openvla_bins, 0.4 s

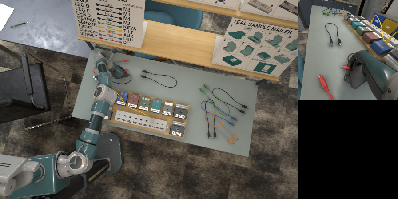R -172 -197 1351, 33 -9 94, 59 79 -13, 0, tips 17 36 105, 20 57 107, 6 43 71, -10 40 64, -21 39 58. Base. Camera 2155, -1 -16 -99

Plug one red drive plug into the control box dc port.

128 125 114 128 128 128 1 128 128 128 128 128 128 128 128 124 128 128 124 128 128 126 128 128 128
